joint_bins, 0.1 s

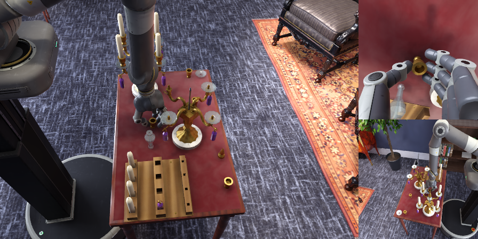R joints 9 58 9 125 53 -10 -68, 448 10 38, 6 2 -100, 96 27 6, 24, tips 0 -23 175, 30 22 177, 0 25 178, -30 21 177. Torso joints 973. Base. Camera 421 -699 917, 12 62 -78, 98 -17 2

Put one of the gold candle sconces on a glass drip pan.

127 125 127 130 128 130 128 16 128 128 128 128 128 128 128 128 128 128 128 128 128 128 128 128
